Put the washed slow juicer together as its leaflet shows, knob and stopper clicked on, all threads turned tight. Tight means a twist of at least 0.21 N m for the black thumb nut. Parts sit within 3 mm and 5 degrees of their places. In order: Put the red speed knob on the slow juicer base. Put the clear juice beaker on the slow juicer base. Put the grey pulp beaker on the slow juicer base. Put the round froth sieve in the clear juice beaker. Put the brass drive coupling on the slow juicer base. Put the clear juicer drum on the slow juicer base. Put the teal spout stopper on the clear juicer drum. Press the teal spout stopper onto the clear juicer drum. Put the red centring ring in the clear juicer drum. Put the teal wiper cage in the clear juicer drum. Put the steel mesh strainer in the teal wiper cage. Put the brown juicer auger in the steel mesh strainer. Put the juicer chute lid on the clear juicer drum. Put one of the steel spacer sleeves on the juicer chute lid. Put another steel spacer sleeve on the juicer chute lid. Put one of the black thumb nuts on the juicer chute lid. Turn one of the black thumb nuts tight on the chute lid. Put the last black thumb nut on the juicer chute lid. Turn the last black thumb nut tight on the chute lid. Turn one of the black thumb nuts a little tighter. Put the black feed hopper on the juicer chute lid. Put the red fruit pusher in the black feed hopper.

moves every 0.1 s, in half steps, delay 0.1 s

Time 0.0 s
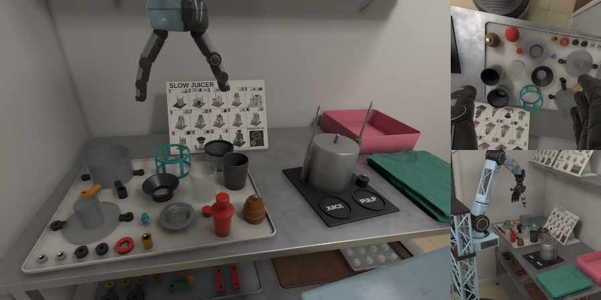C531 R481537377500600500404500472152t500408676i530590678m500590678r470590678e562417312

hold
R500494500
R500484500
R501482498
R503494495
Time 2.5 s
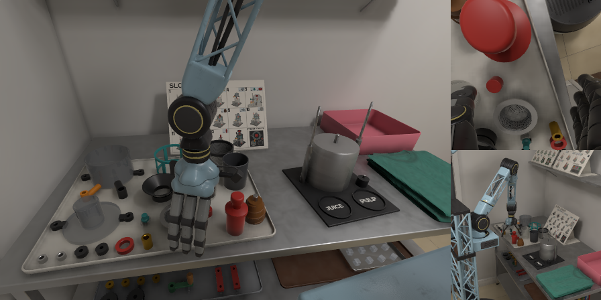C531 R489613354500600499476499403152t500408676i530590678m500590678r470590678e541441341

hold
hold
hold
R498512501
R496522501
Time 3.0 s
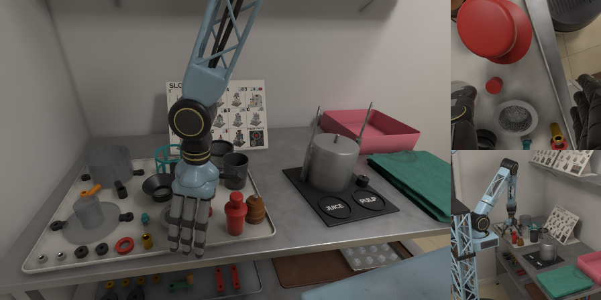C531 R489614354500600500476500403152t500408676i530590678m500590678r470590678e540441341

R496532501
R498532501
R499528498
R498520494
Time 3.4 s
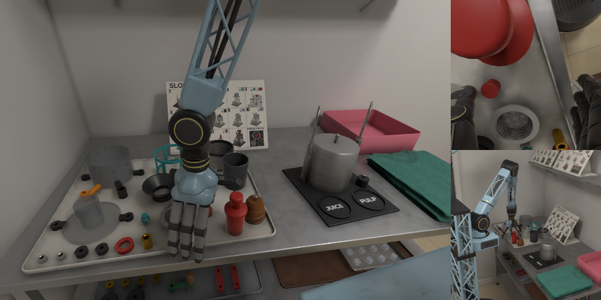C531 R488619354500600500476500403152t500408676i530590678m500590678r470590678e535445343

R495512483
R494504472
R493500467
R491498467
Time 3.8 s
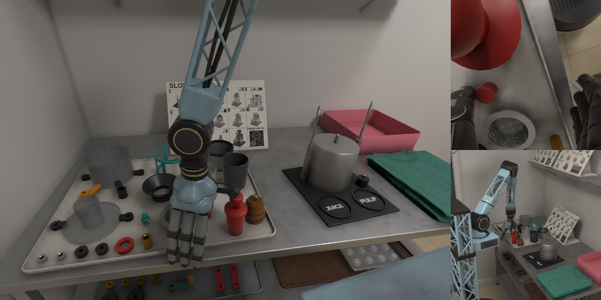C531 R488622351500600500476500403152t500407676i530590678m500590678r470590678e531446342

R493500467
R493500467
R494498471
R493496475
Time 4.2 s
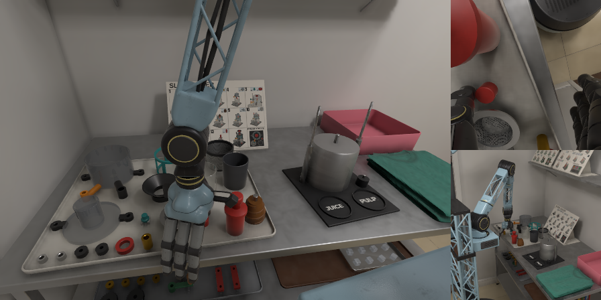C531 R486622345500600500476500403152t500407676i530590678m500590678r470590678e528445338

R496486487
R499476496
R503470503
R503474503
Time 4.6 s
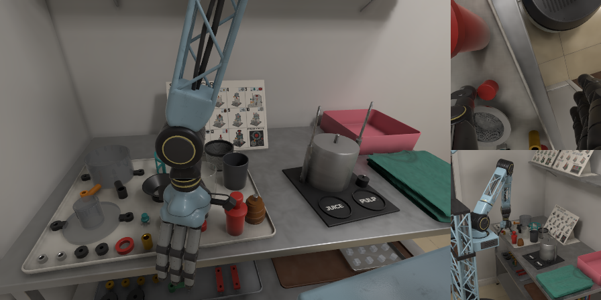C531 R485620341500600500476500403152t500407676i530590678m500590678r470590678e528443335

R501486502500500500500
hold
hold
hold
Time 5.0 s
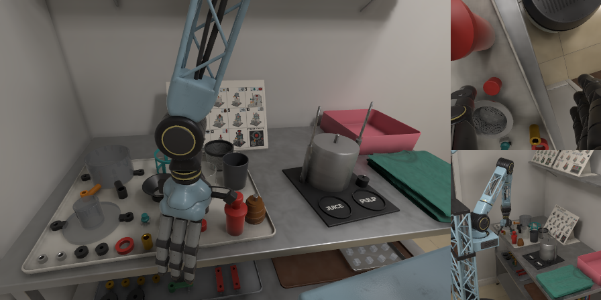C531 R485616342500600500476500403152t500407676i530590678m500590678r470590678e531441335

Ri500506497r500506497
R500498500i500517492r500517492
Ri500524487r500524487
Ri500527483r500527483
Ri500519486r500519486
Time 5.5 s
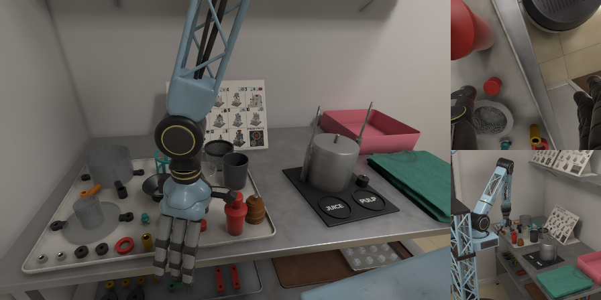C531 R485616342500600500476500403152t500407676i530606671m500590678r470606671e531441335

hold
hold
hold
R502490499
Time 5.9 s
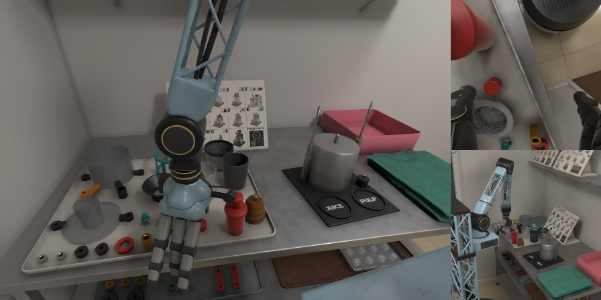C531 R485616342500600500476500403152t500407676i530624657m500590678r470624658e531441335

R502480501
R503480510501504502500
R505488519501510504500
R506494529502520506500
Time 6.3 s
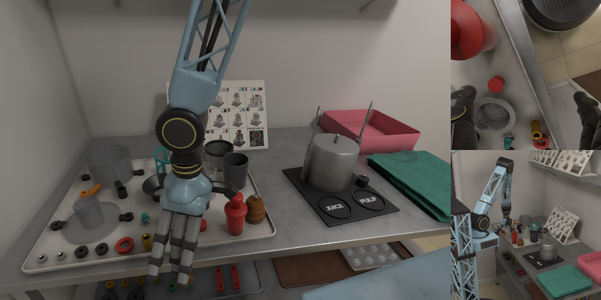C531 R486613343499600501474500403152t500407676i530624657m500590678r470624657e534439334

R509496533503530510500t500502500m500499500
R510498535505534511500t500505500m500495500
R512498536505536511500t500508500m500492500
R512500534507534510500t500510500m500490500
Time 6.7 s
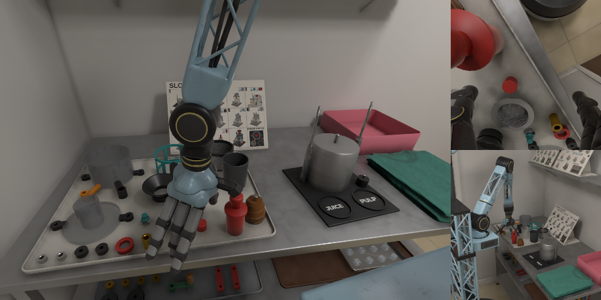C531 R487612350493600504455500411152t500411676i530624657m500586679r470624657e536437333

R512502534507532509500t500510499m500490499
R507508525504520505500t500509499m500490499
R505510517502510501500t500507500m500490500
R505510509t500506500m500490500
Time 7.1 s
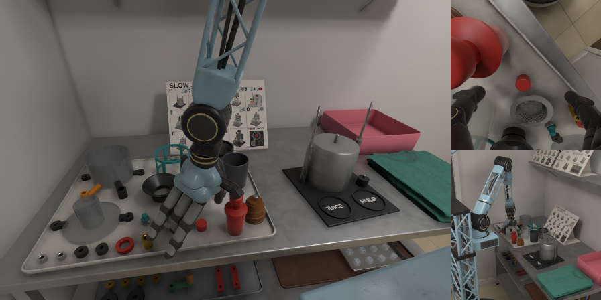C531 R489613356489599508439500421127t500423676i530624657m500573678r470624657e534437330

Rt500506500m500489500
Rt500507500m500489500
Rt500508500m500489500
Rt500508499m500489500
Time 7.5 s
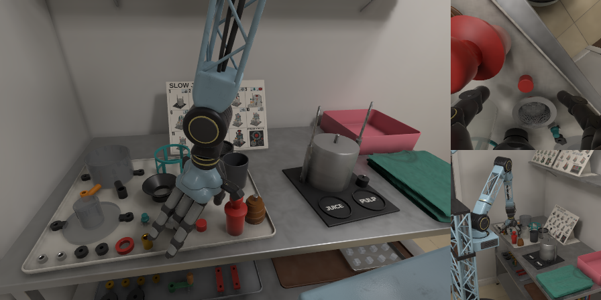C531 R489614357490599509439501421107t500430676i530624657m500560678r470624657e532437330

Rt500509500m500488500
Rt500509500m500488500
R500510500501500502500t500509500m500488500
R500520500t500509500m500489500
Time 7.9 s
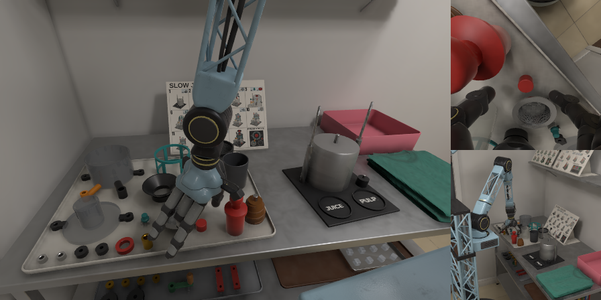C531 R489614357489599509439501421083t500439676i530624657m500546678r470624657e532437330

R499530498t500509500m500489500
R500532500t500509500m500488500
R500528500t500510500m500488500
R500520500t500511500m500488500
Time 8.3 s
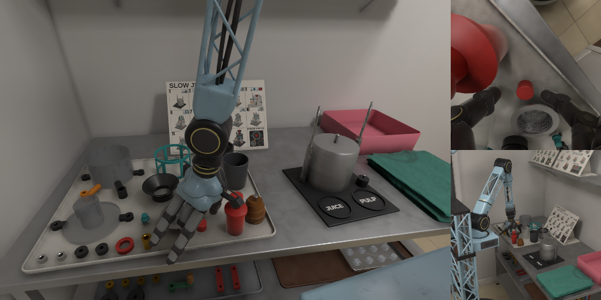C531 R489620356489599509439500421060t500449676i530624657m500532678r470624657e527441331

R500510500t500512500m500490500
Rt500512500m500495500
Rt500512500m500495500
Rt500513500
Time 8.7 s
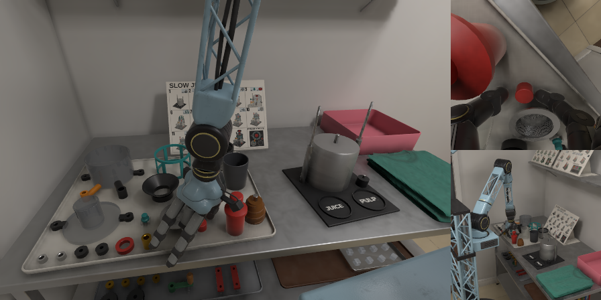C531 R489622356489599509439500421041t500461676i530624657m500525679r470624657e525442331

Rt500513499
Rt500505499m500493498
Rt500514495i500497503m500475491r500497503
Rt500522491i500493506m500460481r500493506
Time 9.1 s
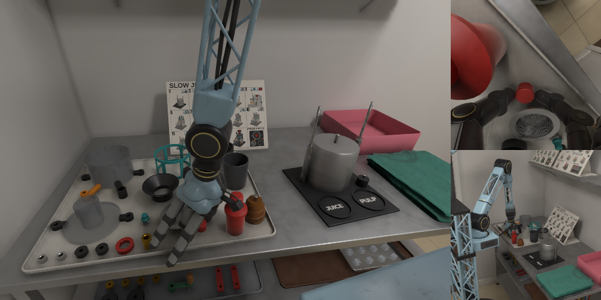C531 R489622356489599509439500421028t500472676i530624657m500523678r470624657e525442331

Rt500526489i500493506m500459478r500493506
Rt500526489i500492506r500492506
Ri500492506r500492506
R499502498498500501500i500492506m500461479r500492506
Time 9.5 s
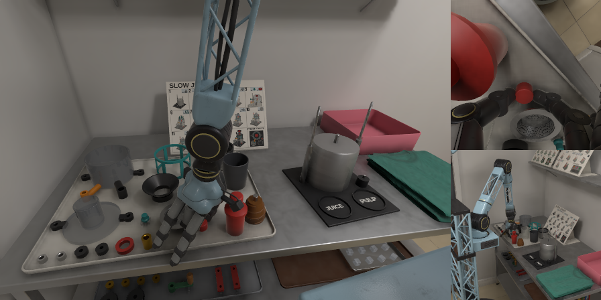C531 R489622357489599509439501421023t500473675i530615665m500519677r470616665e524443331

Ri500492505r500492505
Ri500493505r500493505
hold
Ri500496503r500495503
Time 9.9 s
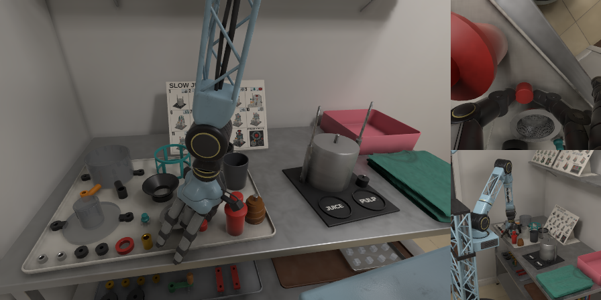C531 R489622357489599509439500421023t500473675i530607671m500519677r470607671e525443332

Rt500525490i500501499m500460479r500501499
hold
Rr500499500
hold
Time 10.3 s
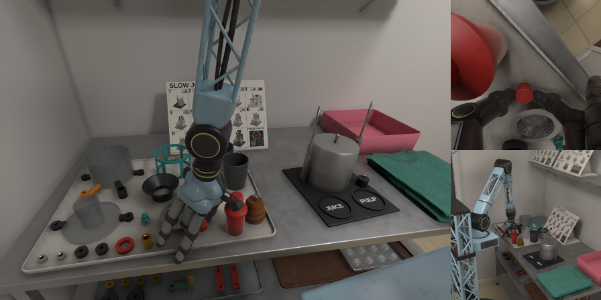C531 R489622357489599509439500421023t500473675i530603673m500519677r470605672e525443332

Rm500461479r500495502
Rr500495502
Rr500495502
Rr500494503
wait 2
R501488498
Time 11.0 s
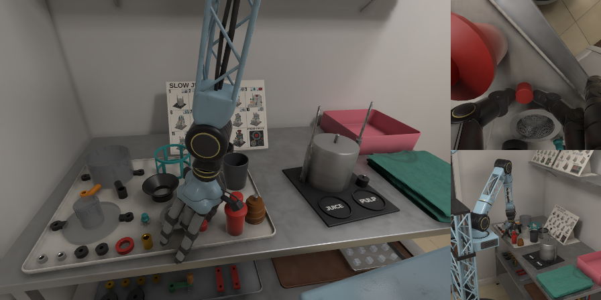C531 R489622357489599509439500421023t500473675i530603673m500519677r470595676e525443332

R501472498
R502446499
R502428501
R510410506
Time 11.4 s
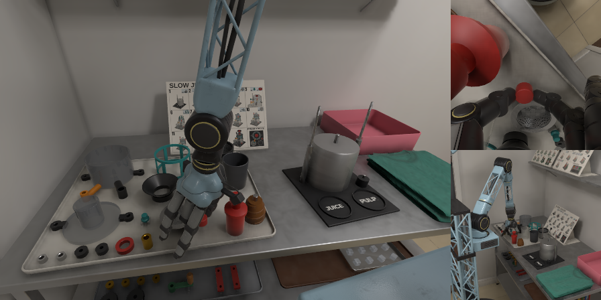C531 R489615356489599509439500421023t500473675i530603674m500519677r470595676e530439331

R521400509e598440471
R537402513
R548414516
R558430521
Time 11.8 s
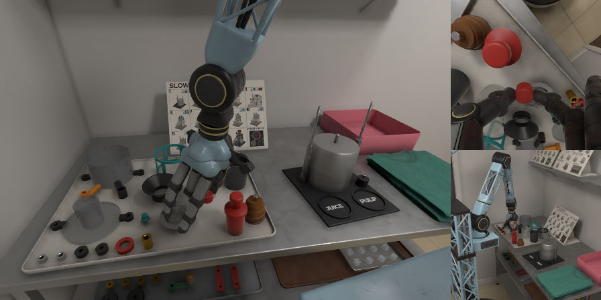C531 R494596358488599509439500421023t500473675i530603674m500519677r470595676e548427325

R565442525
R572450526
R580460528
R585468530
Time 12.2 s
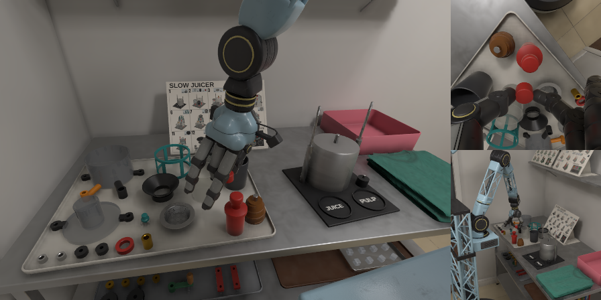C531 R507584363488599509439500421023t500473675i530603674m500519677r470595676e566420319

R588474532
R590480531
R592480533
R593482534
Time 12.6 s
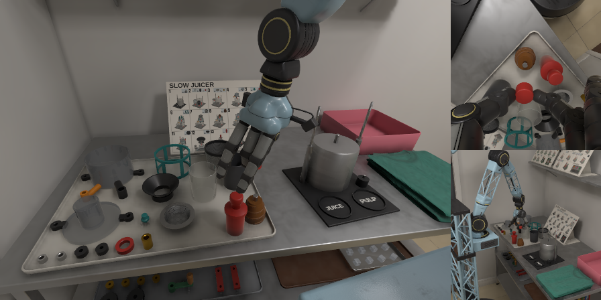C531 R525579369488599509439500421023t500473675i530603674m500519677r470595676e579417315

R595482536
R599484535
R603484536
R608484537
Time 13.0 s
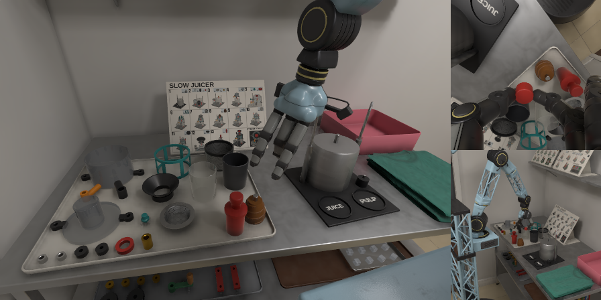C531 R545575376488599508439499421023t500473675i530603674m500519677r470595676e589415311

R609486540
R611488542
R613492539
R613496539
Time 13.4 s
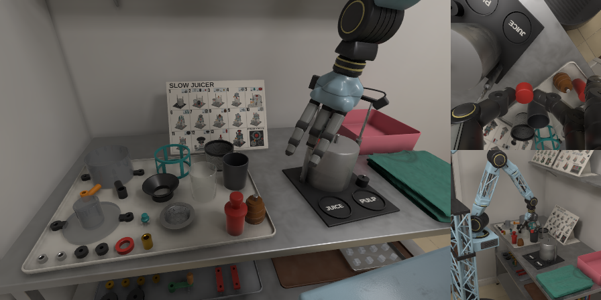C531 R567572384488599508439499421023t500473675i530603674m500519677r470595676e599415308

R613498539
R613504541
R613508539
R610518538
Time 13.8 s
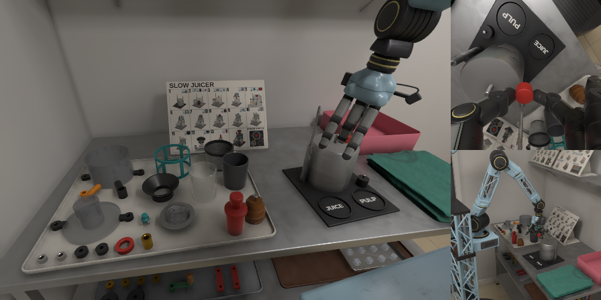C531 R590573392488599508439499421023t500473675i530603674m500519677r470595676e609417310

R606530539
R597548535
R586570532
R567588523e549550565
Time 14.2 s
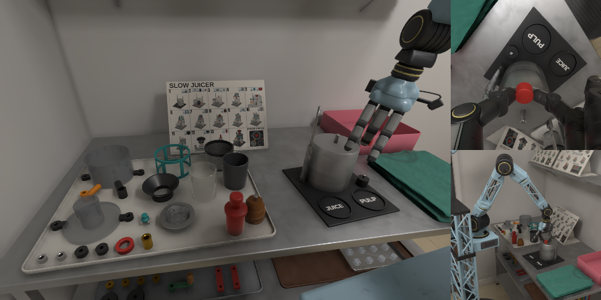C531 R611580400488599508439499421023t500473675i530603674m500519677r470595676e622423316

R548602516501502498500
R528600511
R512590505
R504570501
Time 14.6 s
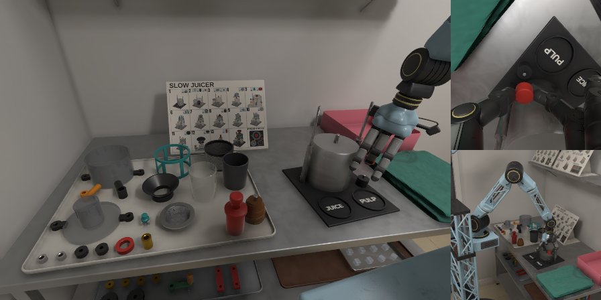C531 R620600403488599508439499421023t500473675i530603674m500519677r470595677e632434330

R499548498
R498526499
hold
R498502501
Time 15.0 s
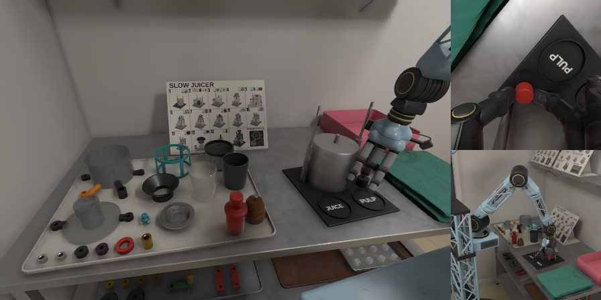C531 R620609403488599508438500421023t500473675i530603674m500519677r470595677e634441338

hold
hold
R501502498
R500506494
R501514496
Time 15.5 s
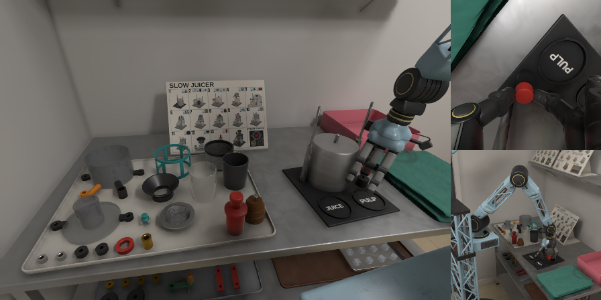C531 R620609403489599509438500421023t500473675i530603674m500519677r470595677e634441338

R499520498
R500524500
R499524498
R500520500
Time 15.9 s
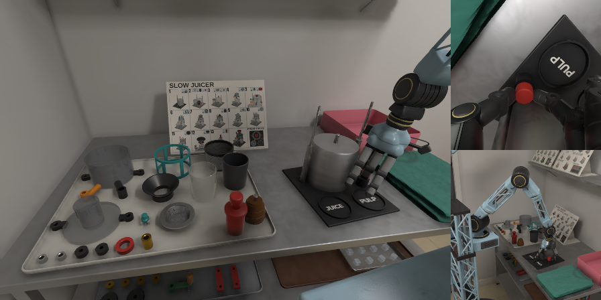C531 R620612402489599509438500421023t500473675i530603674m500519677r470595677e635443340

R500520500
R500522500
R499518498m500460479
hold
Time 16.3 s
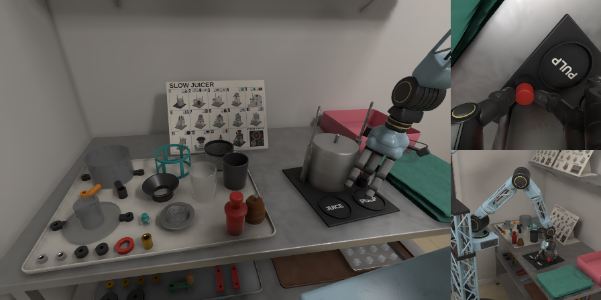C531 R620614402489599509439500421022t500474674i530603674m500519677r470595677e635444341

hold
R499512498
R499506498
R499500498
R499496498
R500496500
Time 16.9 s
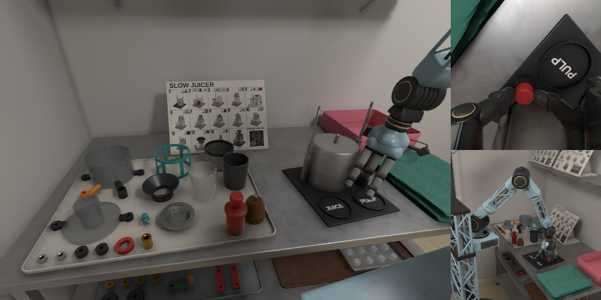C531 R620613402489599509438500421022t500473674i530603674m500519677r470595677e635443341

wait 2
R500500500t500513496i500503498m500478492
Rt500500499i500501500m500499500
R500502500t500499500m500501500
R500504500
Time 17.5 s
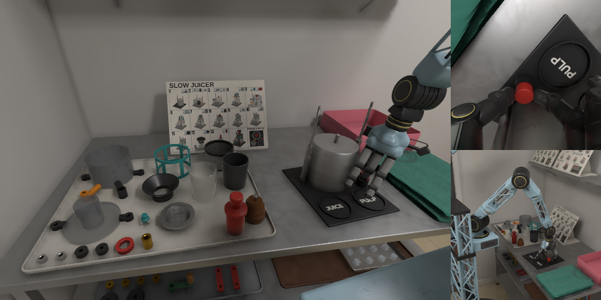C531 R620613402489599509438500421025t500472675i530603674m500520678r470595677e635443341

Rt500499500i500500501
Ri500500501m500501500r500502499
Rt500496500i500502499m500504500r500504498
R500502500t500496500i500505497
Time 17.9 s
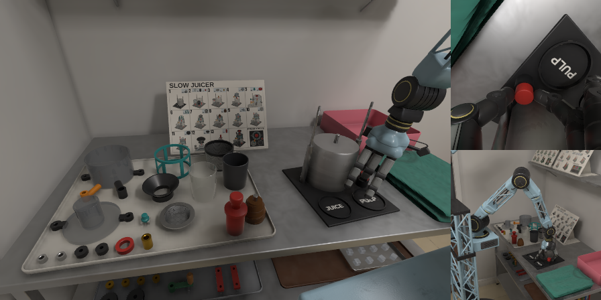C531 R620614402489599509438500421028t500470675i530601675m500522678r470595676e635443341

Ri500505497r500504498
R500492500i500512492m500504500r500514492
R500478500t500500501m500504500r500516490
R499456498t500501501i500514489r500516490
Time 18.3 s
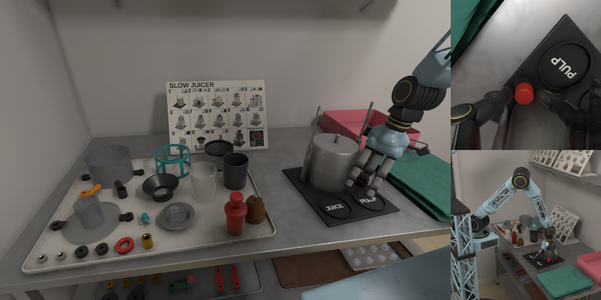C531 R620613402489599509438500421036t500467675i530610669m500527678r470605671e635443341

R499434498t500502501r500514490
R500416500i500509493r500511492
R500408500t500501500i500509492e475448439
R500412500i500505496r500503497e474454443
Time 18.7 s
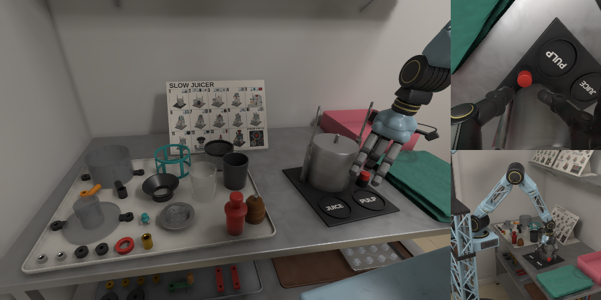C531 R620599402489599509438500421037t500468676i530620662m500529678r470623659e633436332

R498424501i500504497e478462450
R500442500r500503497e487474462
R500462500e491484475
R500478500e496492487
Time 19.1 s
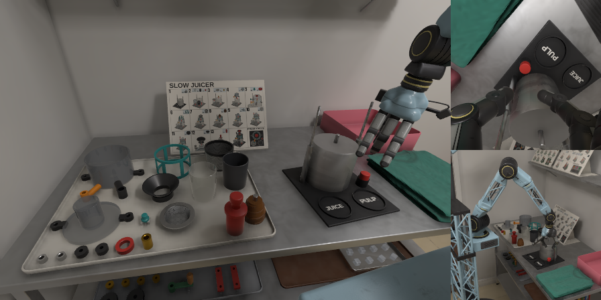C531 R620584402489599509438500421037t500469676i530624658m500529678r470621660e628428322

Re500496494
hold
hold
hold
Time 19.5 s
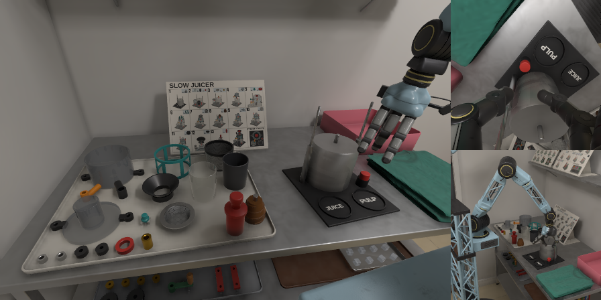C531 R620583402489599509438500421037t500469676i530623658m500529678r470622659e627427320

Rt500499501m500501501
Rt500491503i500497502m500509503r500499501
Rt500471507i500489509m500529506r500488509
Rt500453503i500478515m500542503r500476515
Rt500448497i500474514m500550497r500477514
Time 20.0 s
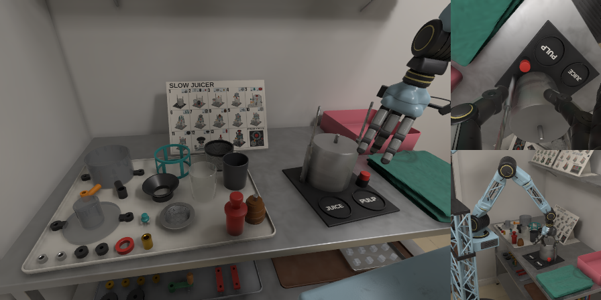C531 R620583402489599509438500421072t500453681i530614666m500547683r470615665e628427320

Rt500465494r500480510
Ri500490503m500519495
Rt500490496i500498500
Rt500494498
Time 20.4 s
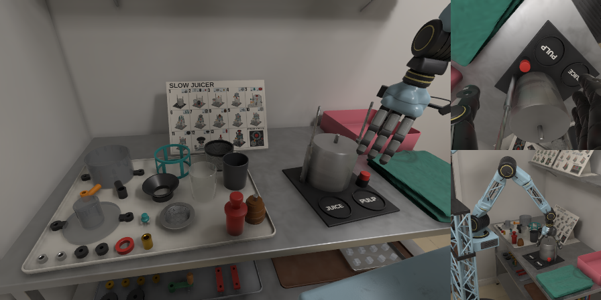C531 R620583402489599509438500421152t500412677i530591678m500589679r470592677e628427320

R500496500t500497499
R500484500
R495470497
R479464483
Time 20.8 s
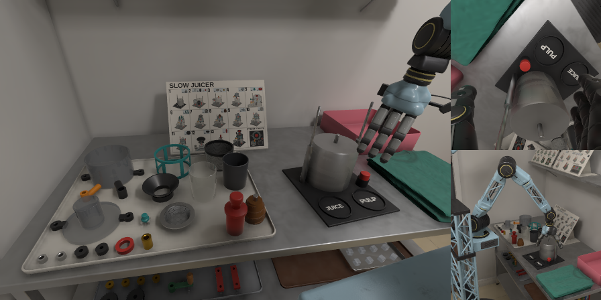C531 R620581402489599509438500421152t500408676i530591678m500590678r470591678e627426319

R457468464t500501500i500498500m500498500r500498500
R431482446499498498500t500505500i500494500m500494500r500494500
R416496436t500508500i500491500m500492500r500492500
R408506430498498499500t500510500i500490500m500490500r500490500
